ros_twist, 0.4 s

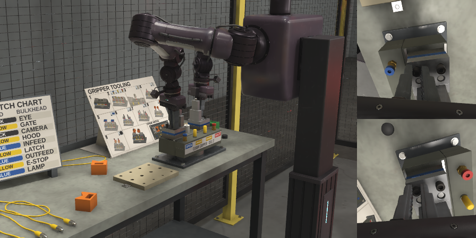R 466 -124 140, 1 8 -100, -98 18 0, 11. L 431 90 139, -2 -8 -100, 97 -24 0, 12. Base. Camera -726 1569 657, 59 -77 -25, -79 -61 1

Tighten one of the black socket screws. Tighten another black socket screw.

right_twist: {linear: {x: 0.002, y: 0.001, z: 0.001}, angular: {x: 0.00, y: 0.00, z: -0.36}}
right_gripper: {position: 0.026}
left_twist: {linear: {x: 0.000, y: -0.001, z: 0.000}, angular: {x: -0.01, y: 0.01, z: -0.36}}
left_gripper: {position: 0.027}
cmd_vel: {linear: {x: 0.000, y: 0.000}, angular: {z: 0.000}}
